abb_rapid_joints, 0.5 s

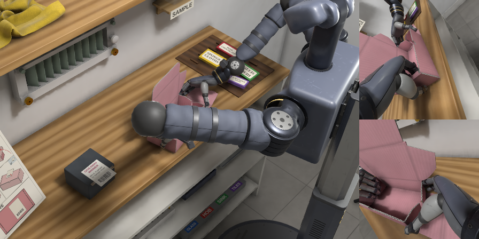R joints 79 52 -126 109 128 18 11, 481 -93 899, -5 79 -61, 100 6 0, 96, tips 15 -22 118, 20 109 123, 4 108 124, -12 102 121, -28 102 104. L joints 104 35 -147 112 -17 -5 82, 462 106 889, 27 -2 -96, -8 100 -5, 22, tips 17 -25 125, 21 -61 124, 4 -62 124, -13 -59 122, -27 -61 109. Torso joints 758. Base. Camera -165 1223 2268, 33 -63 -70, -87 -50 5
T_ROB_R: MoveAbsJ [79.3,51.9,-126.1,108.7,128.4,17.7,11.3], vmax, fine, tool0;
T_ROB_R: g_MoveTo 96.0;
T_ROB_R: Set_thumb [15.2,-22.0,117.9];
T_ROB_R: Set_index [20.0,109.1,122.8];
T_ROB_R: Set_middle [3.9,108.1,124.5];
T_ROB_R: Set_ring [-12.3,102.3,121.3];
T_ROB_R: Set_little [-28.3,101.6,103.7];
T_ROB_L: MoveAbsJ [104.4,35.0,-146.6,112.2,-17.2,-5.2,82.0], vmax, fine, tool0;
T_ROB_L: g_MoveTo 21.5;
T_ROB_L: Set_thumb [16.5,-24.9,124.7];
T_ROB_L: Set_index [20.7,-60.6,124.4];
T_ROB_L: Set_middle [4.4,-62.3,124.4];
T_ROB_L: Set_ring [-12.7,-58.9,121.7];
T_ROB_L: Set_little [-27.4,-60.6,108.8];
Set_torso [758.5];
Set_base [0.0,0.0,0.0];

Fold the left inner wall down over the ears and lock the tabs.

T_ROB_R: MoveAbsJ [80.0,50.8,-127.9,109.7,131.3,20.6,9.5], vmax, fine, tool0;
T_ROB_R: Set_thumb [14.2,-20.0,117.9];
T_ROB_R: Set_index [21.0,106.3,124.2];
T_ROB_R: Set_middle [3.9,108.1,124.4];
T_ROB_R: Set_ring [-12.4,102.2,121.3];
T_ROB_L: MoveAbsJ [92.8,45.2,-137.0,118.5,-25.1,-24.0,65.4], vmax, fine, tool0;
T_ROB_L: g_MoveTo 11.5;
T_ROB_L: Set_thumb [15.2,-30.2,124.0];
T_ROB_L: Set_index [20.7,-62.0,125.2];
T_ROB_L: Set_middle [4.4,-63.6,125.5];
T_ROB_L: Set_ring [-12.6,-59.1,121.4];
T_ROB_L: Set_little [-27.5,-60.5,108.8];
